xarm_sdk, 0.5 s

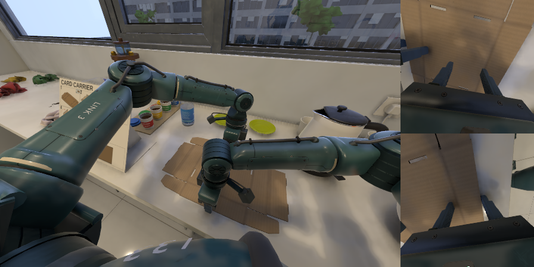R 316 63 15, 7 0 -100, -100 7 -7, 64. L 483 49 55, -17 1 -99, 98 -7 -17, 64. Base. Head 20 38. Camera 110 30 437, 73 27 -62, 35 -94 0
right.set_servo_cartesian([315.9, 63.1, 14.8, -176.2, 0.3, -93.8])
right.set_gripper_position(495)
left.set_servo_cartesian([482.5, 49.3, 54.7, -170.1, 0.1, 86.2])
left.set_gripper_position(495)
base.move(0.0, 0.0, 0.0)
head.move(20.2, 38.5)

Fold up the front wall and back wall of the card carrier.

right.set_servo_cartesian([315.0, 62.9, 12.7, -176.1, 0.2, -93.7])
left.set_servo_cartesian([522.5, 46.5, 47.6, -174.0, -0.2, 86.2])
left.set_gripper_position(493)
base.move(-0.1, 0.0, 0.0)
